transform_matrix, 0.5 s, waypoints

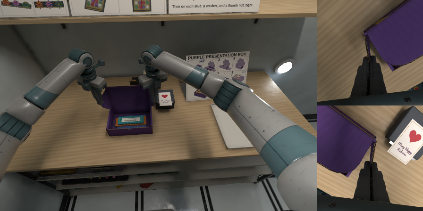R 689 -19 983, 1 0 -100, 46 -89 0, 2. L 687 263 983, 1 0 -100, -46 -89 0, 2. Base. Camera 136 -4 1576, 65 -5 -76, -7 -100 0
right matrix: 0.889 0.458 0.008 0.689 0.458 -0.889 0.000 -0.019 0.007 0.004 -1.000 0.983; gripper: 0.002
left matrix: 0.890 -0.455 0.008 0.687 -0.455 -0.890 0.000 0.263 0.007 -0.004 -1.000 0.983; gripper: 0.002
base: 0.000 0.000 0.000

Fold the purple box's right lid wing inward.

right matrix: 0.990 -0.037 0.134 0.670 -0.037 -0.999 -0.002 0.009 0.134 -0.002 -0.991 0.973; gripper: 0.000
left matrix: 0.991 0.043 0.124 0.667 0.044 -0.999 0.001 0.234 0.124 0.004 -0.992 0.975; gripper: 0.000
